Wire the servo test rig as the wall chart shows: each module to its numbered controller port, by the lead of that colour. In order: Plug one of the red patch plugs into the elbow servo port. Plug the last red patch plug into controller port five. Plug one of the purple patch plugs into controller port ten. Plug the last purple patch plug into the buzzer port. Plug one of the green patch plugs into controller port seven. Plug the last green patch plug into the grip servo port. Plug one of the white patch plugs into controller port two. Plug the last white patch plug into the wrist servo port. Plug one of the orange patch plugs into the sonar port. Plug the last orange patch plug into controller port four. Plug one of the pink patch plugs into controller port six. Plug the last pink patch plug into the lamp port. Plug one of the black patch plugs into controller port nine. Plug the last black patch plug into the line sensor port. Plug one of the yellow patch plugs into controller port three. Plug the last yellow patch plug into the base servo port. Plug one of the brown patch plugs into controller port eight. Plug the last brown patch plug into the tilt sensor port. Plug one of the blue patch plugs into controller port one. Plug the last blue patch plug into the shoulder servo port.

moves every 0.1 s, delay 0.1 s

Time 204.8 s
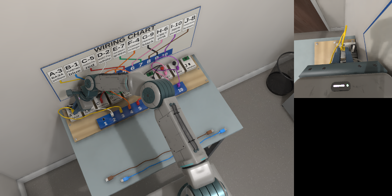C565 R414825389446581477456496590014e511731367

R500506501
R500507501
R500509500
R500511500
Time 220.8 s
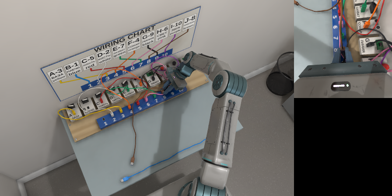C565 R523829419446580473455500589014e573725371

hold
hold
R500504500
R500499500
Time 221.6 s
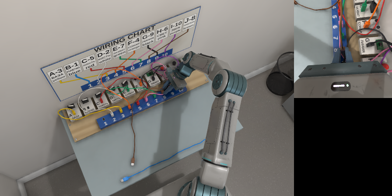C565 R523829419447581474456500590014e573723371

hold
hold
hold
R500500500500500500510
R500500500500500500508
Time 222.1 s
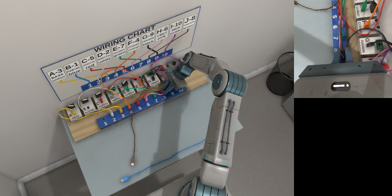C565 R523829419447580473455501589014e573723371

hold
hold
R502498500
R506491502
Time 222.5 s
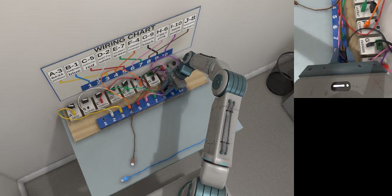C565 R523829419447580473455501589022e573723371

R511483504
R517475507
R520467507498503498500
R520455507494509492500
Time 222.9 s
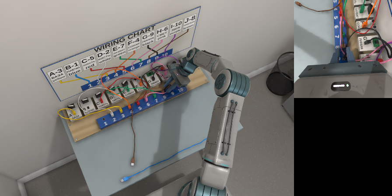C565 R529820421447581473456501590022e575717368

R515447502491515486500
R504445492488518482500
R492453478486519480500
R482469463486520480500
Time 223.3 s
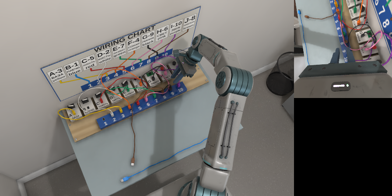C565 R533798420459587472480521596022e566699361

R475484452486520480500
R472493446486520480500
R472498445486520480500
R472500445486520480500
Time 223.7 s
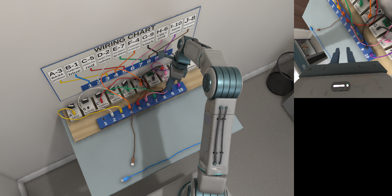C565 R522792399475590464518541590022e551684351

R472500445486520480500
R471499445486520480500
R470500445486520480500
R471502445486520480500
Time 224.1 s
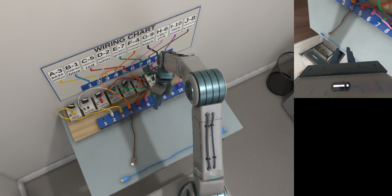C565 R510792376488587452555546569022e537679344

R471507446486520480500
R472515448486520481500
R473524451486521481500
R476533456486521481500
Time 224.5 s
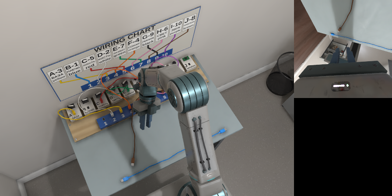C565 R497796353495577437584537539022e525682344

R479540462486520480500
R482546468486520480500
R485547474488520482500
R491543483489517484500
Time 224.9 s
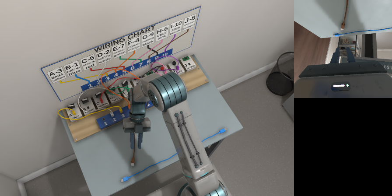C565 R488814337495564423599514505022e513699353

R495535491492513488500
R497526496496507494500
R499517499e494515504
R500508500
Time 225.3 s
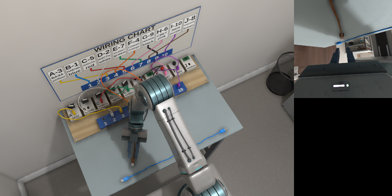C565 R486828333491557418599499489022e508712358

hold
hold
hold
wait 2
R501510500
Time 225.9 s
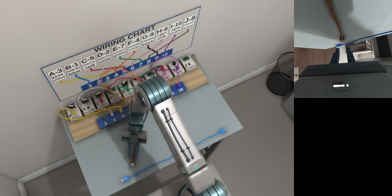C565 R486829333491557419599500489022e508712358

R501519500
R500520500
R500515500
R500508499
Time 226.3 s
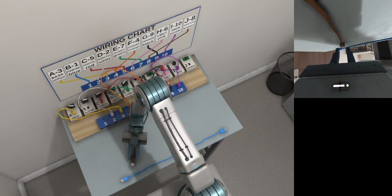C565 R486836333491557418599500489022e507719360

hold
R500500500500499501500
hold
R500500500500500500500
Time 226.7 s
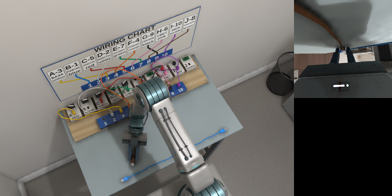C565 R486838333492557418599500490022e507720361

R500499500500500500478
hold
R500500500
hold
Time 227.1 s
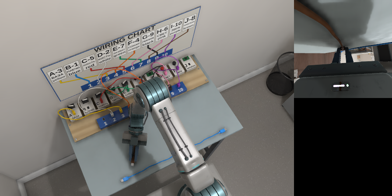C565 R486837333492557418599500490014e507719361

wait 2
R501489500
R501477501501501499500
R502467503504503497500
R503460506508504495500
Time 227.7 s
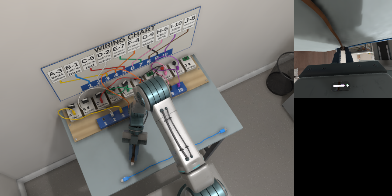C565 R486831334491558419599499489014e508711357

R505454512510506493500
R508450516511506492500
R512450521511506492500
R513452524511507492500
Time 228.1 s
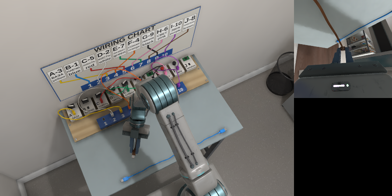C565 R489811339491571430598492480014e513688343

R516456529511507492500
R519461535512506492500
R523469541512506492500
R526477545511507492500
